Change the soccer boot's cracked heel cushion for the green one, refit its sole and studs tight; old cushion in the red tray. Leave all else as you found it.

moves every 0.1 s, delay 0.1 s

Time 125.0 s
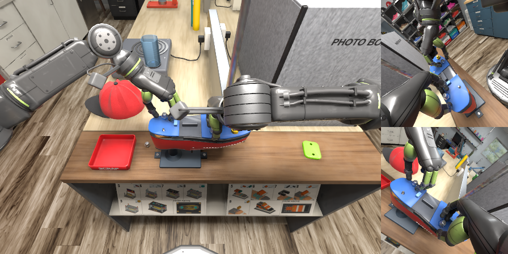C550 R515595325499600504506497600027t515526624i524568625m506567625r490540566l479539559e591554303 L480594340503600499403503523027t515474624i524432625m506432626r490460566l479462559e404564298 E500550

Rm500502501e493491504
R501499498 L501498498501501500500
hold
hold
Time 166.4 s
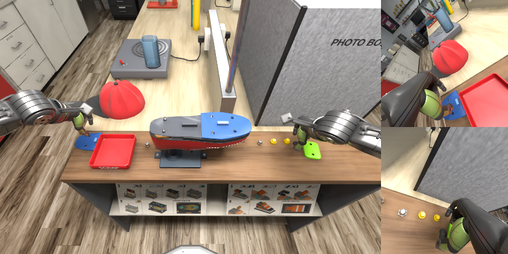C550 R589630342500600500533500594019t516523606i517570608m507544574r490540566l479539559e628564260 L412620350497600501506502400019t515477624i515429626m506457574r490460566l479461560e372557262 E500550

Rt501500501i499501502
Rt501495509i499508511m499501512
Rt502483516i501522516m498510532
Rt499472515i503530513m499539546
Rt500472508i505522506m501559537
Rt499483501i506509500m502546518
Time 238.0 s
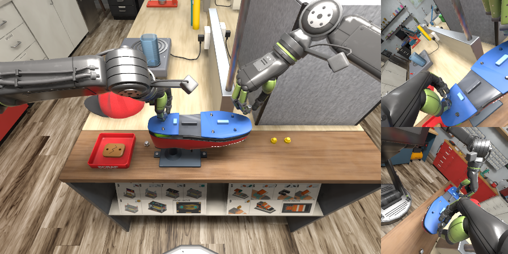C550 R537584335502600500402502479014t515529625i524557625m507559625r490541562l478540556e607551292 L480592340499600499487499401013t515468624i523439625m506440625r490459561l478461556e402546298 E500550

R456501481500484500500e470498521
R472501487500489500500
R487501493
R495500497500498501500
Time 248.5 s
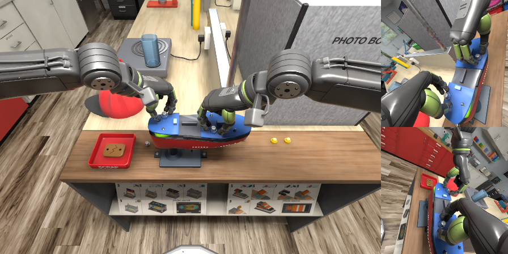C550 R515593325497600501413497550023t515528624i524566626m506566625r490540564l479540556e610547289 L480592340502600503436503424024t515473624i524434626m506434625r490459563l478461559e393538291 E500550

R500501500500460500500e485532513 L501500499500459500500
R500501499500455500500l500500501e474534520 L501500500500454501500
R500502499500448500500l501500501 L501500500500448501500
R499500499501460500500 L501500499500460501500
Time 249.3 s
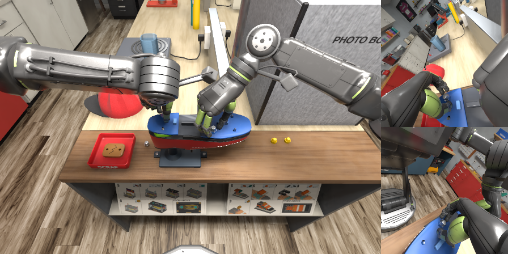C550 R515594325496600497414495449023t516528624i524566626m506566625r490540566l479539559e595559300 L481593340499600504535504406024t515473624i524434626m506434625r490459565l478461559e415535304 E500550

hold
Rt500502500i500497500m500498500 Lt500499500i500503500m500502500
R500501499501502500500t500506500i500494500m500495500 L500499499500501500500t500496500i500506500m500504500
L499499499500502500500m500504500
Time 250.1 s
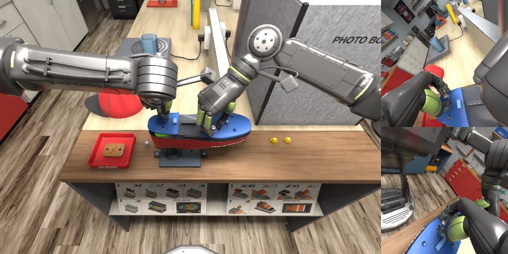C550 R515594325496600498412496452014t515532625i524561626m506561626r490540566l479539559e596558299 L480593340499600504532504405015t516469624i524439626m506439625r490459565l478461559e414536303 E500550

R500501499500513500500t502515496i499491498m500495497r500500497l500500497 L500499498500513500500m500505500
R500501499501529499500t503519494i498490497m500492496 L500500498500528499500t500496500i499502500m500501500e474501487
R500501498501544499500t503518494r500500497e528488480 L499500498500543499500t501489498i499505499m500503498r500500499l501500499
R500500498501548500500i497489496r500500497l501501498 L499499498500547499500t501484495i499507498m500505496r500500497l501500497
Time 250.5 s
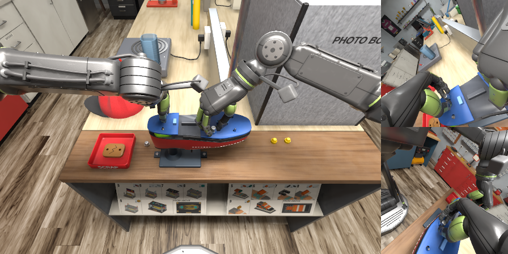C550 R515594325497600499402497482011t514534624i525561626m507560625r490540563l479540557e601558296 L480593340500600503500503400013t515469624i524439625m506442626r490459565l478461559e407536300 E500550

R500500498500545501500l501501498 L499500499500544499500t501484495i498509497m500507496e470504479
R500500498500542501500t504517494r500500497l501501498e512488490 L500500500500542499500t500487495i498510496m500508496r500500497l501500497
R500500498501539501500r500500497l500500498e506485496 L500499500500539499500r499500497l501499498
R500500498501537501500 L500499499500537499500l500500498
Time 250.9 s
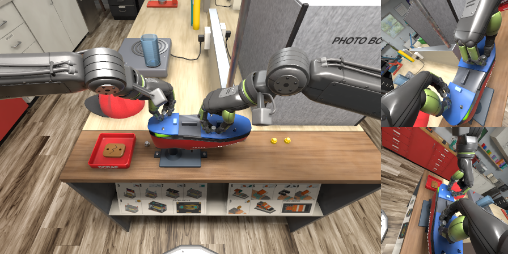C550 R515594325497600501411497546011t513534624i524560626m507560625r490540560l479541554e610552290 L480593340502600503439503421011t516467624i524439625m506442625r491460562l479461556e394537292 E500550

R500500498500536501500r500501497l500500498 L500499499500536499500i498509497r500500497l500500498
R500500498500538500500 L500499499500537499500e501522504
R499500498500540500500e477496520 L500499499500539500500m500507497r500499497l500499498e507536509
R499500499500541500500t506517495m499492497r500501499l500501499 L500499499500541500500
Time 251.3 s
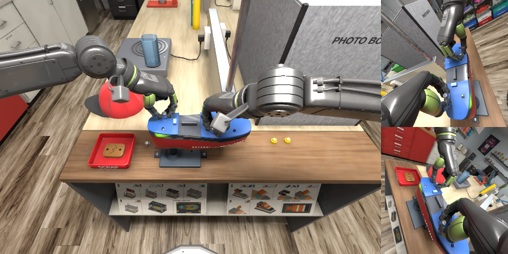C550 R515594325498600503442496582011t513534624i524561626m507560625r490541557l479541552e607549292 L480593340503600502410504457011t516467623i524439625m506442625r490460559l479461554e392543291 E500550

R499500499500545499500 L500499499500545499500t500492498i499507498m500504498l500499498e525533519
R499500499500551499500e449494530 L500499499500552499500t500490498i499508498m500505498r500499499l500499499
R499500499500543499500t505518494r499501499e455492523 L500499499500543499500t500492498i499507498r500499499l500499499
R499500499501522499500 L500499499501522500500t501490497m500506497l500499499e520505511
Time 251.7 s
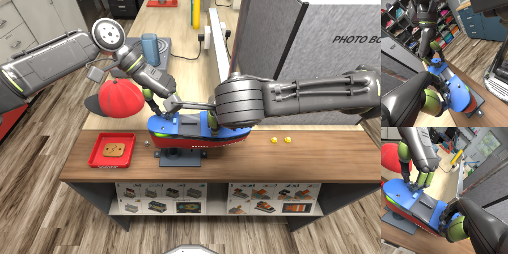C550 R515594325499600503506497600011t514534624i524560626m506559625r490542557l478542551e590547303 L480593340504600499403504523011t515467624i524439625m506442625r490459557l478459552e403555299 E500550

Lt500491498r499499499
Lm499505498
Lt500490497m499506497
Rt503509497i499495498m500497498e501496500 Lt500495499i499504499m500503499
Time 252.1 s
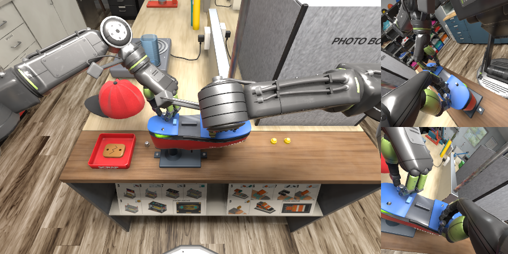C550 R515595325501600504525496597011t514534624i524560626m506559625r490542556l478542551e584547306 L480594340504600499409504542011t515467624i524440625m506442625r490458556l478458551e407557301 E500550

R500500499500499500500t500501500i500500501m500499500e501493499 L499499499500499500500t501500500i500499500m501500500r501500500
R500500499500495500500t500498500i500502500m500502500e505492497 L499499499500495500500t500502500i500498500m501498500
R500498499500490500500t500496500i500504500m500504500 L499498498500490500500t500505500i500496500m500496500
R500497499500477500500t501494500i500506499m500507500r500499502l500499501 L499497498500477500500i500496500m500496500e481496489
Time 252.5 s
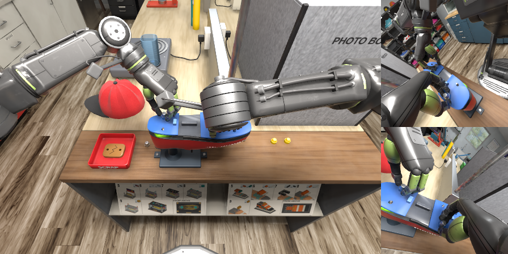C550 R515594325501600504520496598015t513532625i524562626m506561625r490542556l478542551e585544305 L480593340504600499407504537014t515468624i524437626m506440626r490458556l478458551e407557301 E500550

R501496499499459500500t501495500m500505500r501497503l500498504 L499496499500459501500e468487480
R502497498500451500500t501497500i500502500r500499506l500499503 L500495498500451501500t501501500
R502497498501455500500t501500500r500499504l501499505 L501497497500455500500e477462481
R502497499501460501500r500500503 L501497498501460499500m500500499
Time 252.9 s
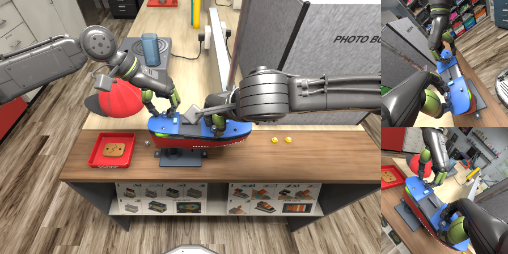C550 R515593325499600503463497593025t514527624i524567626m506567625r490540561l478540554e600544297 L480592340503600500402503480022t515472624i524434626m506436626r491458556l478458551e396552294 E500550

R502500500500462501500r500500502l501499504 L500499499501462500500m500498500r499501501l500501501
R501501501500463501500r500500502l500500502 L500502498499464500500m500498500r500501504l501503503
R500499501500464501500r500500502l500500502 L500499499500464500500t500501500i499500500m500498500r500501504l501502505
R500500500500464500500r500500502 L501499499500463500500r500501507
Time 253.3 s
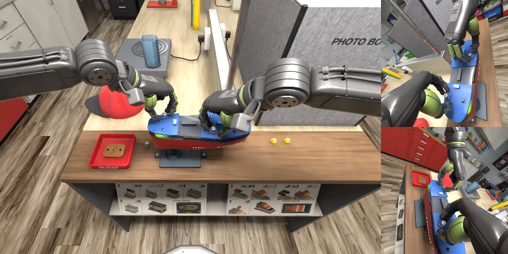C550 R515594325497600502419496559024t515527624i524567626m506567625r490540564l479539559e610546290 L480593340502600502427503431023t516472624i524434626m506434625r490459558l478460553e392541290 E500550

R500501500500462500500r500500502 L501500499500462500500l500500502
R500500500500460500500e489524510 L501500499500461500500r500501505l500499503
R500500500500459500500e483536514 L501500499500459500500r500500502
R499502499500453500500 L501500499500453501500r500500502l500500503
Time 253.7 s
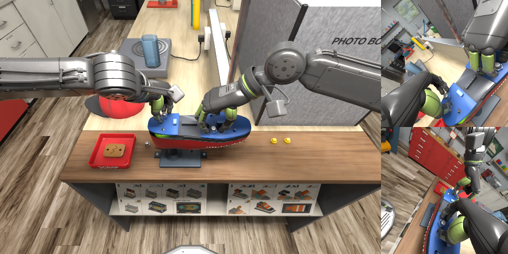C550 R515594326497600500400497506024t515527624i524567626m506567625r490540566l479539560e608551291 L480593340501600503476504403024t515473624i524434626m506434625r490460565l479460557e398538295 E500550

R499501499501449500500 L501500500500449501500e547491525
R499501499501464500500 L501500499500464501500
R499501499500484500500 L500500499500484501500
Lt499500500
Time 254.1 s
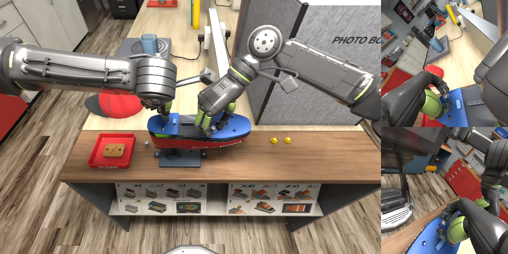C550 R515594325496600498413496450023t516528624i524567626m506567625r490540566l479539560e596559299 L480593340499600504533504406024t515473624i524434626m506434625r490460566l478461559e413535303 E500550

Rt498498500 L499499498500499500500
R500501499
Rt498499500
Rt498504500i500494500m500496500 Lt500496500i500506500m500505500
Rt499504500m500495500
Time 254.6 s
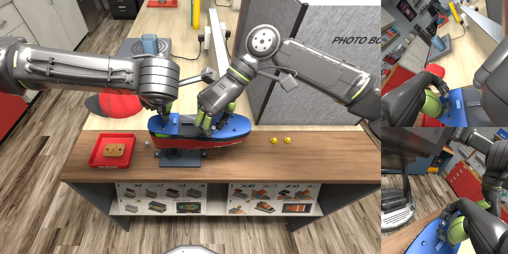C550 R515594325496600497414495449024t516527624i524567626m506567625r490540566l479539560e595559300 L480593340499600504535504406024t515473624i524434626m506434625r490460566l478461559e414535304 E500550

R500501499501502499500t499504500i500494500 L500499499500501500500t500496500i500506500m500505500
R500501499t500504500i500493500m500495500 L499500499500502500500t500497500i500506499m500505500
R500501499501502500500t500504500i500499499m500495500 L499500499500502500500t500499500i500501499m500505500
R501501499500503500500t500505500m500495500 L499500498500502500500t501500500i500502499m500501500
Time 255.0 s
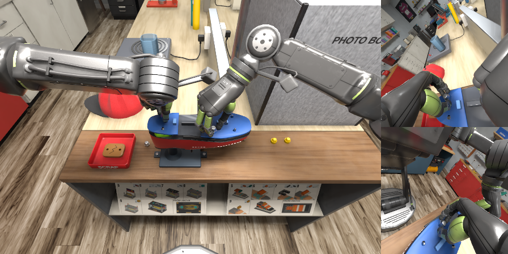C550 R515594325497600498413496450016t515531624i524561626m506561625r490540566l479539560e596559300 L480593340499600504534504406015t515469624i524440626m506439625r490460566l478461559e414535304 E500550

R501501499500504499500t501506498i499494498m500499499 L500500498500504500500t500494499i499505499m500502499r500500499
R501501499501507499500t502512496i498490498m500496497r500500497l500500497 L500500498500507500500t500488496i498509498m500505497r500500497l501500498
R501501499501512500500t502517494i498487497m500492496l501500497 L499499499500512500500t500483495i498511497m499507496
R501501499500527500500m500492496r500500497 L499500499500526500500r500500497l501500497
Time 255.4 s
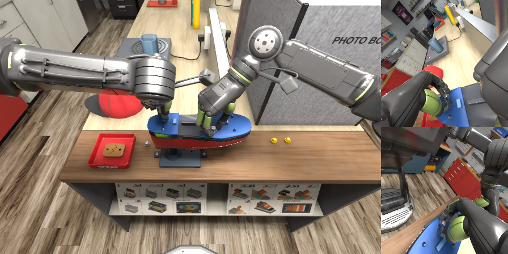C550 R515594325497600498411496455013t514532624i524560626m506560625r490540565l478539559e597559299 L480593340499600504528504404012t516468624i524440626m506441625r490460565l479461559e412535303 E500550

R501501499500543499500t503516495i498489496r500500497l501501498 L499500499500541499500t500485495r500500497
R501501498501548499500l501500498 L498499499500547499500i498510496r500500497l500500498e461506476
R501500498501546500500t504515495r500500497l500500498 L498500499500546499500r500500497l500500498e470501478
R501500498500543501500r500500497l500500498 L499500499500544499500
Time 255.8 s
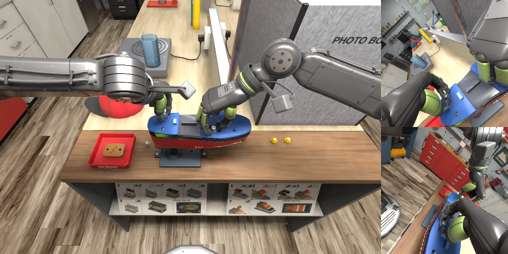C550 R515594325497600500400497507011t513533624i525559626m506560625r490540561l479540556e607557292 L480593340501600503476503403010t515466624i524440626m505442624r490460562l479461556e399538296 E500550

R501500498500541501500e506497495 L499500499500541499500r500500497l500499498
R501500498501539500500t504515495i497489496r500501497l500501498 L499499500500538499500
R500500498501537500500 L499499500501537499500
R500500498500537500500 L500499500501537499500t501487496i498512496r499499498l500499498
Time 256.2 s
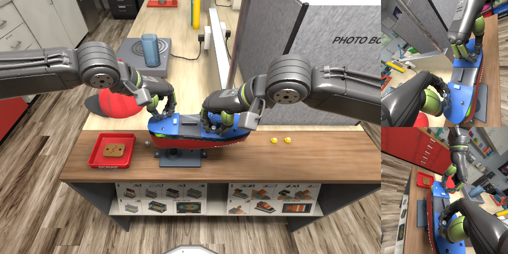C550 R515594325497600502422496563011t514534624i525559626m507560625r490540558l479540553e609554290 L480593340502600502425503434010t515466624i524440626m505441624r491460558l479460553e392539290 E500550

R500500498500539500500r500501499l500501499 L500499500500539500500e507533510
R500500498500541499500 L500499500500541500500e516544515
R499500498500545499500 L499499500500545499500i497511496r500498499l500499499
R499500498500552499500r499501499l500501499 L500499500500551499500
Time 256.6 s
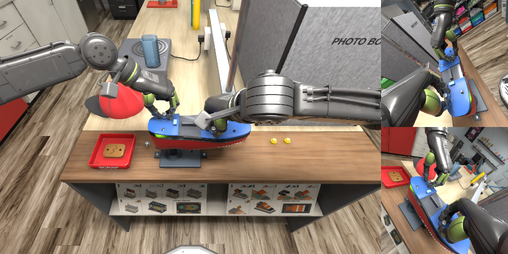C550 R515595325498600503462497592011t515534624i525559626m506560625r490541557l478541552e601555297 L480594340503600501402503478010t515466624i525441626m505441624r490459557l478459551e395552294 E500550

R500500499501543499500e455494523 L500499499500543499500
R500500498501522499500 L500499499500522499500
R500500498
Rt506516495r500501500
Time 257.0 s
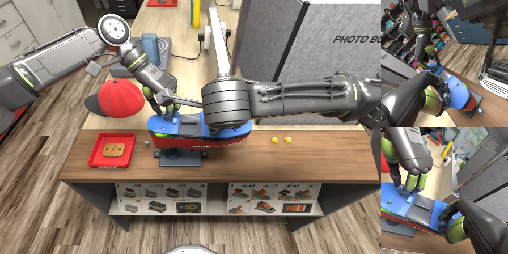C550 R515593325500600504525496597011t514533624i525559626m507559625r490542556l478542551e585552306 L480592340504600498409505541010t515466624i524440626m505441624r490458556l478458551e407556301 E500550

L500499499501500501500
hold
hold
R500500498500499500500t503508498i498494498m500497499e502495500 L500499499500499500500t500493498i499506498m500503499
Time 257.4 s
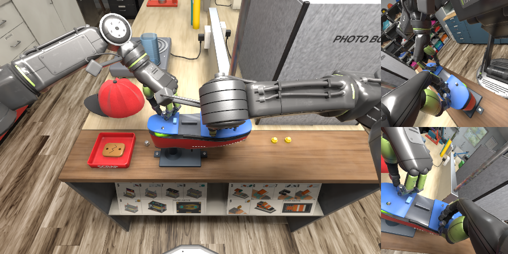C550 R515593325501600504525496597011t514533624i525559626m507559625r490543556l478542551e584552306 L480592340503600498409504542010t515466624i524440626m505441624r490458556l478458551e407555301 E500550

R500500498500497500500t499500500i500499500m500499500e504491499 L499499499500498500500t501500500i500501500m500501500
R500499498500493500500t500498500i500502500m500502500e508489497 L499498498500493500500t500502500i500498500m500498500
R500498499500485500500t500495500i500504500m500504500 L500497498500485500500t500504500i500496500m500496500e488499493
R501497498500469500500t500495500i500508499m500505500r500499502l500499501 L500497498500469500500t500504500i500496500m500496500
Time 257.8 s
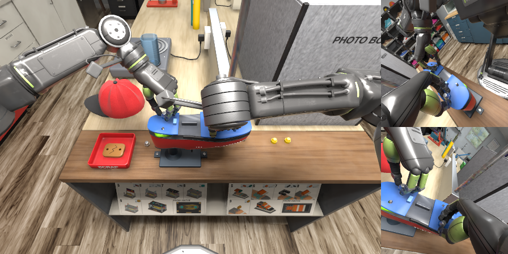C550 R515595325501600504521496598014t514532624i526561626m507561625r490543556l478542551e586550305 L480594340503600498407504537013t515468624i525439626m505440625r490458556l478458551e406556300 E500550

R501496498500454500500t501495500i499506499m500505500r500499504l501498505 L499496498500455501500i500497500m500497500e468487479
R502495499501453500500t501499500r500497505l500499503 L500495498501453500500
R502497500501458501500i499500500r500499506l501498505 L501498498501458500500i499498500m500499500r500501502l500501501e480464483
R501499501500461501500l500500503 L501500498500462500500t500501500m500498500r500501504l500501503
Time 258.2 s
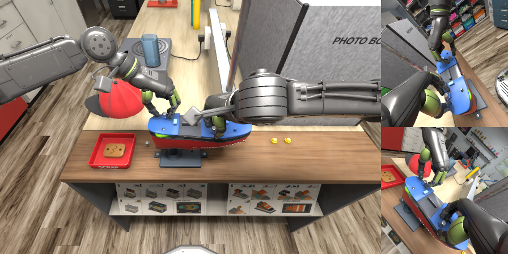C550 R515594325499600503465497594025t514527624i525567625m507566625r490541560l478541554e602550297 L480592340503600501402503481021t515471624i525435626m505436625r490458556l478458551e395551293 E500550

R501499501500463501500r500500504l500500502 L500498499499463499500i499499499m501498500l501503504
R501499501500464501500l500500502 L500500498499463499500r500501506l500501504
R500499500500464501500r500500502 L500500499500464500500
R500500500500463500500 L501500499500463501500r500501505l500500502
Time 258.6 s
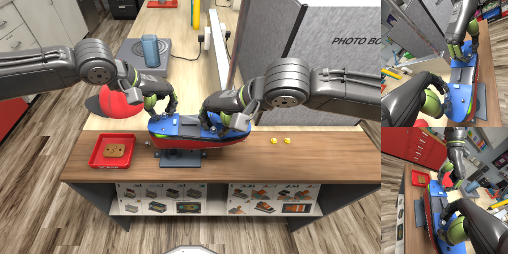C550 R515594325497600502420497560024t515528624i524567625m507567625r490540565l478540557e610551290 L480593340503600502427504432023t515472624i524433625m506434625r490459561l478460555e392541290 E500550

R501500500501460500500e493513506 L501500499500460501500r500500502l501500502
R500500500501458500500l501499501e484528512 L501500499500457500500r500500502
R499501500500454500500e472536519 L501500499500453500500l500500502
R499502500500447500500 L501500500500448501500
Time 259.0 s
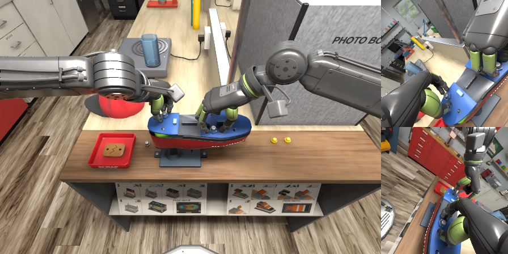C550 R515594325497600500400497507024t515528624i524567625m507567625r490540566l478540559e607557292 L480593340501600503477503403023t515472624i524433625m506434625r490460565l479460557e399538296 E500550

R499501499500455500500 L501500499500456501500
R499500499500476500500 L501499499500476501500
Rt499499501 L499500498500492501500
Rt499498501 Ll501501501
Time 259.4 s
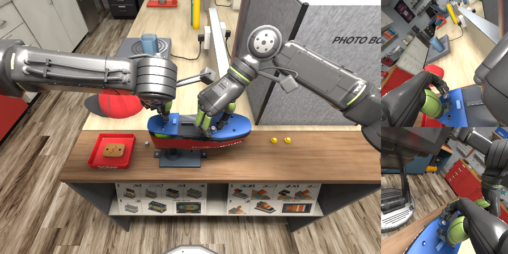C550 R515594325496600497413495450023t516529624i524567625m507567625r490540566l479539559e594563299 L480593340499600504534504406023t515472624i524433625m506434625r490460566l478460559e414536303 E500550

hold
hold
hold
hold
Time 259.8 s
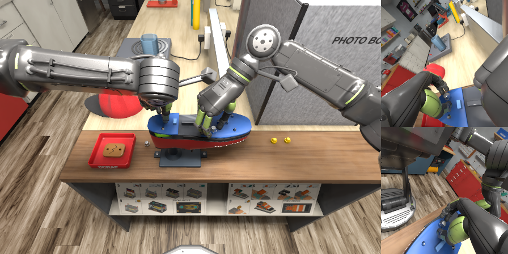C550 R515594325497600497414496449024t515528624i524567625m507567625r490540566l479539559e594563300 L480593340499600504535504406023t515472624i524433625m506434625r490460566l479461560e414537304 E500550

Rt499504500i500495500m500496500 L501499500500501500500t500497500i500504500m500504500
R500502499501501500500t500505500
R500502499501502500500i500495500m500496500 L501499499500502500500t500497500i500504500m500504500
R500502499500502500500t500505500i500495500m500496500 L500499499t500497500i500504500m500505500
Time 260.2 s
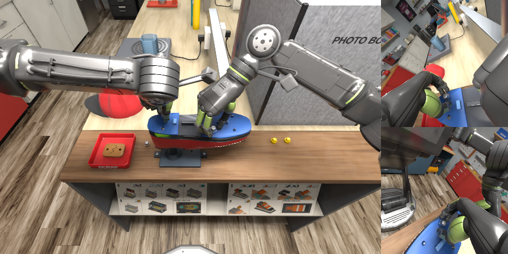C550 R515594325497600498414496450019t515529625i524563625m507564625r490540566l479539559e594563300 L481593340499600504534504406019t515470624i524436625m506437625r490460566l479461560e414537304 E500550

R500502499500503500500t500505500i499499500m500496500 L499499499500502500500i500504500
R500502499500505499500t500501500i499499500m499500500 L499499499500504500500t500502500i500504500m500499500
R500502499500508499500t501507498i499496499m499498499r500500499l500500499 L500499499500507500500t500501500i500501500m500501499e494497497
R500502499500513500500t502514495i499492497m499495497r500500497l500500498 L500499499500513500500t500494498i499502499m500504498r500500499l500500499
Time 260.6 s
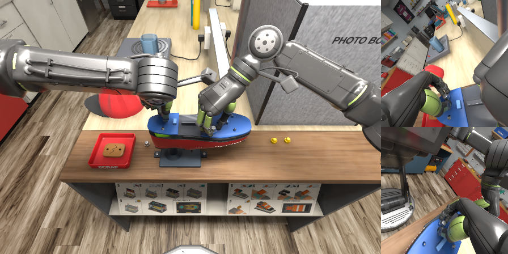C550 R515594325497600498412496453015t515532625i524562626m507562626r490540566l479539559e595563299 L481593340499600504530504405015t515469624i524440625m506439626r490460566l479461560e413537304 E500550

R501502498501529500500t502518494i499490497m500492497l501500497 L499500499500529499500t501488497i499505498m500507498r500500497l500500497
R501502498501545500500r500500497 L499500498500545499500l501500497
R500501498500550500500i498490497m500492497r500500497l501501497 L498499498500548499500t500488497r500500497e461506476
R499501498500547500500t505515495 L498499499500545499500t500487496i499506498m499507497r500500497l501499497e470500478
